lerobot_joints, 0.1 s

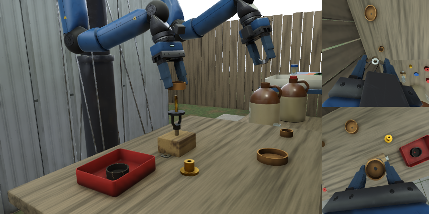R joints -18 -4 112 -8 -90 -156, 465 -121 213, 33 -4 -94, -11 -99 0, 53. L joints -6 19 93 0 -91 -105, 622 154 273, 37 -4 -93, -86 36 -36, 51. Torso joints 840. Base. Camera 955 -736 303, -66 73 -20, 75 66 -4
{"right_j1.pos": -18.3, "right_j2.pos": -3.6, "right_j3.pos": 111.8, "right_j4.pos": -8.0, "right_j5.pos": -90.4, "right_j6.pos": -156.5, "right_grip.pos": 56, "left_j1.pos": -6.3, "left_j2.pos": 19.3, "left_j3.pos": 93.0, "left_j4.pos": 0.2, "left_j5.pos": -90.6, "left_j6.pos": -105.3, "left_grip.pos": 54, "t1.pos": 840.3, "forward.pos": 0.0, "left.pos": 0.0, "turn_left.pos": 0.0}

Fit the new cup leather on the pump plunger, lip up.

{"right_j1.pos": -17.7, "right_j2.pos": -4.0, "right_j3.pos": 110.5, "right_j4.pos": -8.2, "right_j5.pos": -88.6, "right_j6.pos": -156.5, "right_grip.pos": 52, "left_j1.pos": -6.3, "left_j2.pos": 19.3, "left_j3.pos": 93.1, "left_j4.pos": 0.2, "left_j5.pos": -90.6, "left_j6.pos": -105.3, "left_grip.pos": 43, "t1.pos": 840.3, "forward.pos": 0.1, "left.pos": 0.0, "turn_left.pos": 0.0}
